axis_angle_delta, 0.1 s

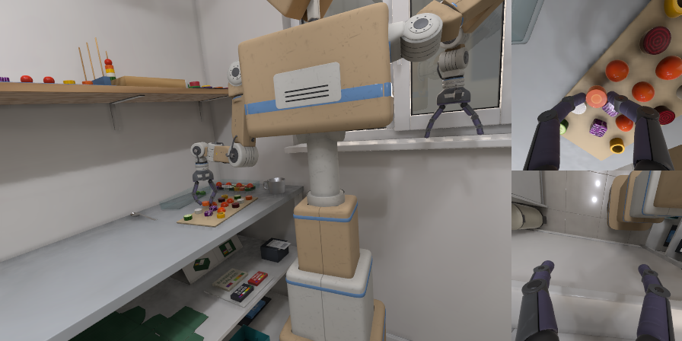R 248 -383 262, 0 0 -100, 0 100 0, 126, tips 0 -74 146, 0 74 147. L 28 557 46, -3 4 -100, 72 -70 -5, 30, tips 0 23 146, 0 -23 146. Base. Camera -886 -244 381, 85 49 -18, 47 -87 -12

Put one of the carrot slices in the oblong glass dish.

right position: 0.0 0.0 0.0
left position: 2.3 3.1 2.6; rotation: 0.20 -0.06 -0.98 9.2; gripper: 1.5; thumb: 0.0 -0.5 -0.1; index: 0.0 0.6 -0.2
base: 0.0 0.0 0.0
